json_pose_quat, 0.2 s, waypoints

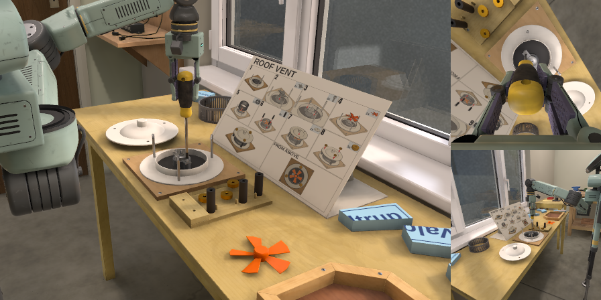R 629 274 232, 0 0 -100, -75 66 0, 35. Base. Camera 135 -740 568, 47 78 -40, 86 -51 1
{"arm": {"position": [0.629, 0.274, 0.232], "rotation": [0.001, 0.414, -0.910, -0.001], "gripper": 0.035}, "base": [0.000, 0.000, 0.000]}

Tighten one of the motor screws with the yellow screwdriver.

{"arm": {"rotation": [0.002, 0.615, -0.789, -0.001], "gripper": 0.026}}
